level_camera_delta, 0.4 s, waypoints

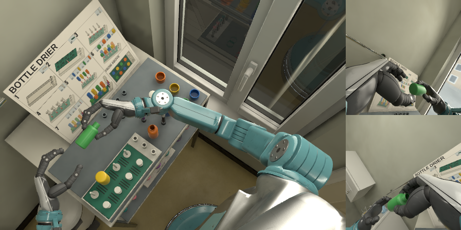R -223 807 262, -59 6 -81, -79 -26 56, 30, tips 15 25 124, 22 70 125, 4 69 125. L -280 808 174, 60 7 80, 76 27 -59, 52, tips 15 -14 125, 21 -81 126, 4 -80 126. Base. Camera 1035, 1 93 36, 100 -1 0

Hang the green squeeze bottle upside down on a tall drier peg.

R495495488494500503485t501508498i499496499m500498499 L502496509505499494501t500501500i500500500m500500500 B500500500
